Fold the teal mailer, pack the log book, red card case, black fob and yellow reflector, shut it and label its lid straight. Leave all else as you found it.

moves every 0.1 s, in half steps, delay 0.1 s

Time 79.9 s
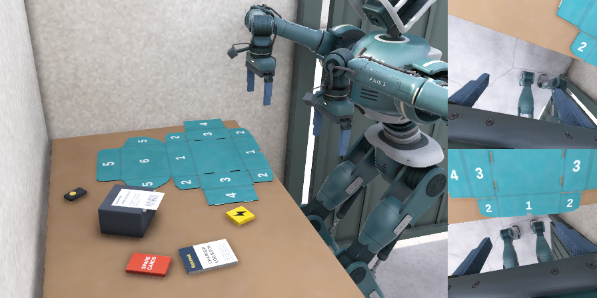C528 R529641597501600500466500594110e533598670 L570647530500600500465500594110e630604488

hold
B500501498
B499505493
B499509486
B498514479
B497519472
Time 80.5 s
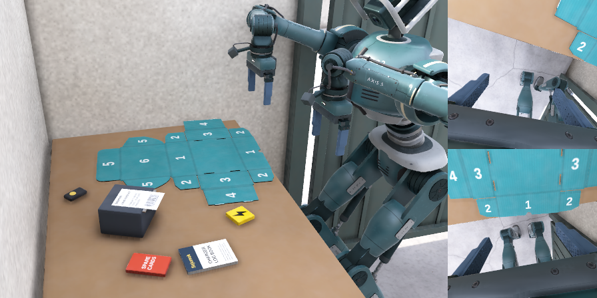C528 R529641598501600500469500595110e536598671 L568647529500600500468500595110e627604485

B497523466
B497526461
B496529456
B496532451
B496535448
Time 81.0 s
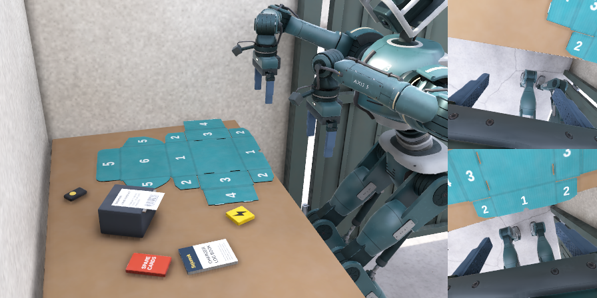C528 R534641601501600500484500599110e552598673 L562647527500600500483500599110e613604475

B496537446
B496538444
B496538442
B496538442
B496537444
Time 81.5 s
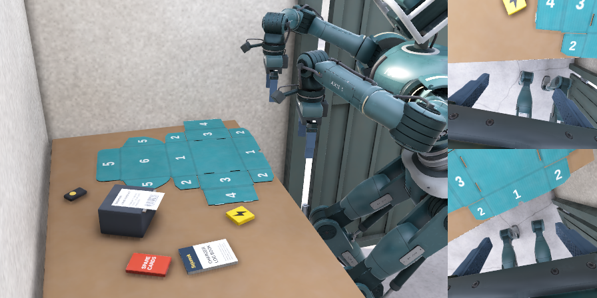C528 R540641605501600500505500600110e573598671 L552647527500600500504500600110e591604464

B496536446
B496534449
B496532452
B497529456
B497525462
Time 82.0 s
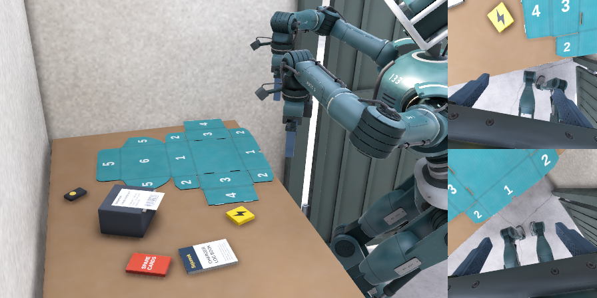C528 R546641606501600500524500597110e591598666 L544647527500600500523500597110e570604459

B497521468
B497517474
B498513480
B499509487
B500504494
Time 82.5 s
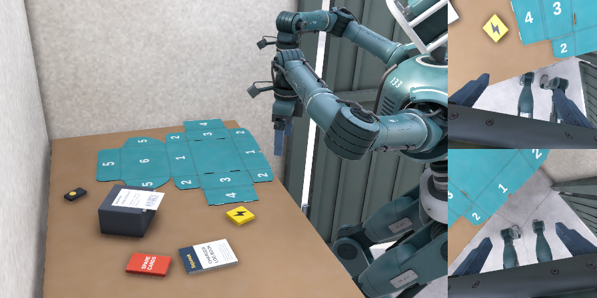C528 R549641607501600500533500595110e599598662 L540647529500600500532500595110e560604458

hold
hold
R498500483488506498500 L498506509500496500494
R493500461477512496496 L496516517503490500481
R490498440464520493500 L491528529503480500500
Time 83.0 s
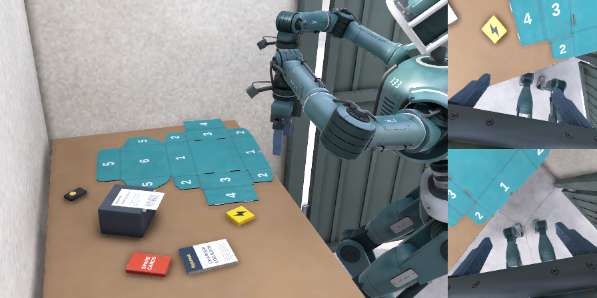C528 R549641603502600491537507593106e598599662 L539648531501600501529499596098e559604459

R486492423452526492497 L488536539504474501478
R479482412444534490500 L486540548504470501500
R471468409439538486496 L486544551506468499478
R465454414437542482500e487536497 L486546551506468499500
R457444420435546478497e490532497 L486546551507468501481
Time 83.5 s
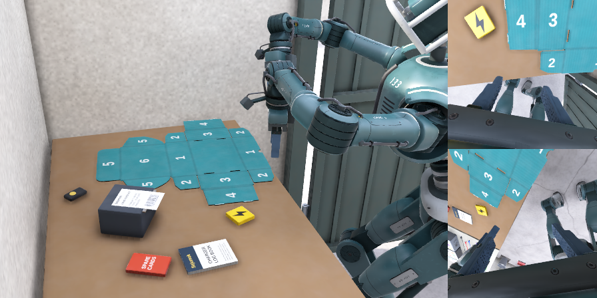C528 R542634581502582443566542562099e595609661 L535659543500600504501496600060e552605468

R448436434437546476500 L488548549506472502500
R441430446438546475497 L487558547504476501493
R433426462438548472500 L487572544503484500500e477520541
R424426476437550469496 L489580538503490500500e479526537
R417426494440550466500 L491568529e484526528
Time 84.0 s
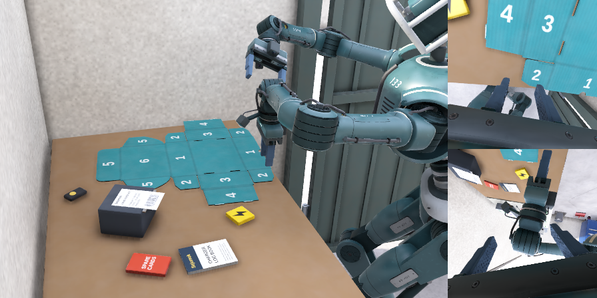C528 R525616568483540410592539500089e592617659 L532676555499600507482493598044e546611478

R413428508440550463497 L495548519e489518522
R407434524440550463500 L498524509
R404444540440550463496
R402456556439550460500
R402466572438550459497 L500498500
